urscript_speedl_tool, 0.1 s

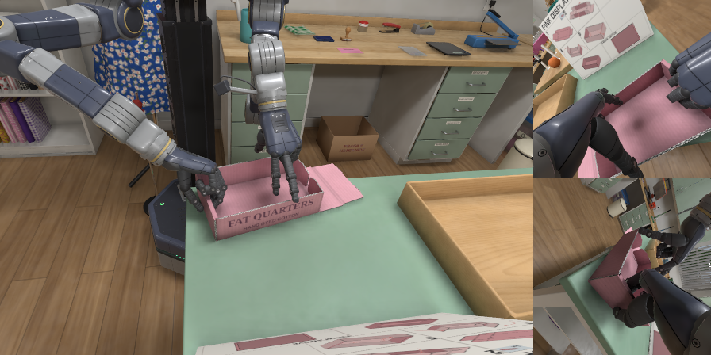R -92 479 475, 24 89 -38, 90 -6 43, 12, tips 15 33 124, 23 60 125, 6 61 125, -10 39 68, -21 39 58. L 40 432 542, -4 100 8, -40 -9 91, 96, tips 13 27 116, 24 -106 124, 5 -152 104, -10 -40 66, -22 -39 60. Base. Camera 1310, 5 64 77, 100 -8 0

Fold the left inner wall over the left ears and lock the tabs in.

speedl(in_tool([0.000, 0.000, 0.000, 0.00, 0.00, 0.00]), a=5) # right
rq_move(224) # right
set_thumb([0.000, 0.000, 0.000]) # right
set_index([0.000, 0.000, 0.000]) # right
set_middle([0.000, 0.000, 0.000]) # right
set_ring([0.000, 0.003, -0.012]) # right
set_little([0.000, 0.000, 0.000]) # right
speedl(in_tool([0.001, 0.003, -0.065, 0.00, 0.00, 0.00]), a=5) # left
rq_move(0) # left
set_thumb([0.000, 0.000, 0.000]) # left
set_index([0.000, 0.000, 0.000]) # left
set_middle([0.000, 0.000, 0.000]) # left
set_ring([0.000, 0.000, 0.000]) # left
set_little([0.000, 0.000, 0.000]) # left
set_base([0.000, 0.000, 0.00])
